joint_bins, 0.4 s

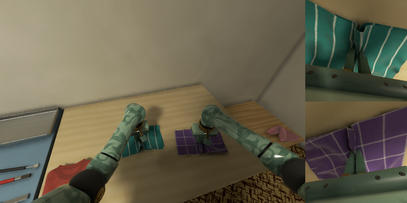R joints 48 31 -54 76 81 -101 65, 512 -241 796, 3 0 -100, 0 100 0, 2. L joints 39 -11 -17 62 38 -116 73, 525 77 794, 4 1 -100, -24 97 0, 10. Torso joints 361. Base. Head 0 42. Camera 141 0 1404, 74 0 -67, 0 -100 0

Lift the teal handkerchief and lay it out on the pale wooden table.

128 128 128 128 128 128 128 0 136 148 91 128 165 131 149 12 128 128 128 128 128 128
